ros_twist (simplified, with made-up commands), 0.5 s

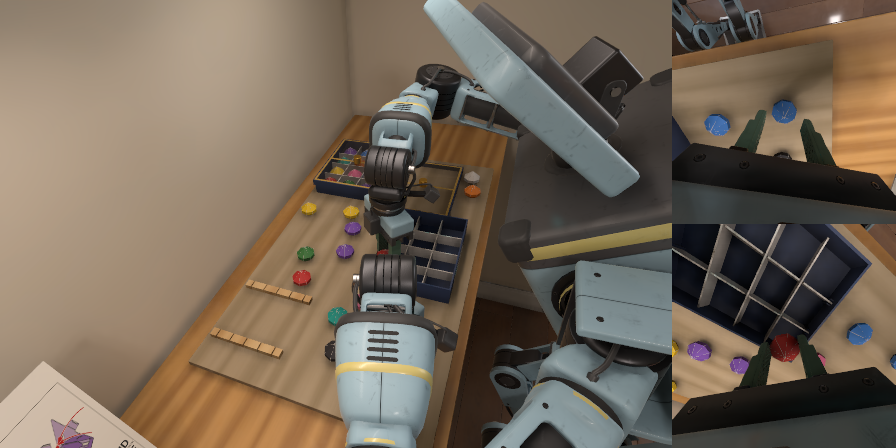R 415 24 85, 1 0 -100, -72 69 0, 38. L 339 259 71, -1 0 -100, 38 93 -1, 49. Base. Camera 231 609 693, 34 -68 -65, -92 -38 -9

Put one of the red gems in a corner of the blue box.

right_twist: {linear: {x: -0.003, y: 0.002, z: -0.034}, angular: {x: 0.00, y: 0.00, z: 0.00}}
right_gripper: {position: 0.037}
left_twist: {linear: {x: 0.002, y: 0.001, z: -0.024}, angular: {x: 0.00, y: 0.00, z: 0.00}}
left_gripper: {position: 0.049}
cmd_vel: {linear: {x: 0.000, y: 0.000}, angular: {z: 0.000}}
